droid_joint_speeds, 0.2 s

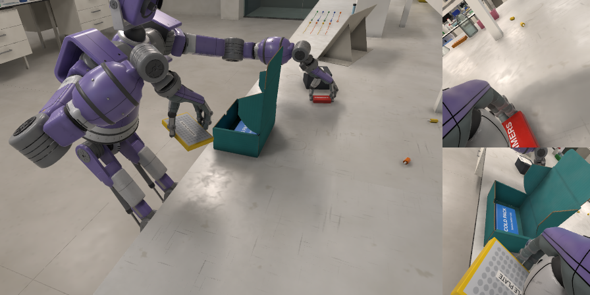R joints 79 73 -25 125 105 -86 -12, 385 -231 1069, -3 -6 -100, 47 88 -7, 80, tips 15 0 125, 21 94 126, 4 95 125, -12 90 121. L joints 95 45 -55 53 55 -59 19, 688 427 919, 0 0 -100, -97 -25 0, 70, tips 16 -9 125, 21 -95 127, 4 -93 125, -12 -93 121. Torso joints 414. Base. Camera 744 -869 1479, -32 77 -55, 93 36 -2

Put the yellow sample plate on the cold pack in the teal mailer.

[0.00, 0.00, 0.00, 0.00, 0.00, 0.00, 0.00, 0.32, 0.000, 0.000, 0.000, 0.000, 0.000, 0.000, 0.000, 0.000, 0.000, 0.000, 0.000, 0.000, 0.24, 0.08, -0.03, 0.15, 0.05, -0.29, 0.02, 0.42, 0.000, 0.000, 0.000, 0.000, 0.000, 0.000, 0.000, 0.000, 0.000, 0.000, 0.000, 0.000, 0.000, 0.000, 0.000, 0.00]
